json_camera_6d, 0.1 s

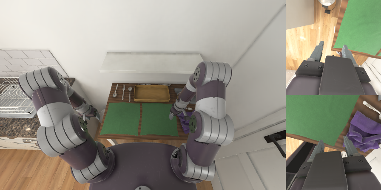R 238 154 780, 0 61 79, 87 -38 30, 65. L -358 166 760, -1 55 84, 100 0 1, 62. Base. Head 0 52. Camera 845, 0 -61 -79
{"right": {"position": [0.238, 0.154, 0.780], "rotation": [-0.486, -0.690, 0.536, 0.874, -0.383, 0.299], "gripper": 0.065}, "left": {"position": [-0.358, 0.166, 0.760], "rotation": [-0.006, -0.836, 0.549, 1.000, -0.002, 0.009], "gripper": 0.062}, "base": [0.000, 0.000, 0.000], "head": [0.001, 0.908]}

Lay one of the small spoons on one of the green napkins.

{"right": {"position": [0.256, 0.145, 0.794], "rotation": [-0.589, -0.636, 0.498, 0.808, -0.470, 0.355], "gripper": 0.063}, "left": {"position": [-0.323, 0.144, 0.779], "rotation": [-0.007, -0.855, 0.519, 1.000, -0.004, 0.006], "gripper": 0.059}, "base": [0.000, 0.000, 0.000], "head": [0.001, 0.908]}
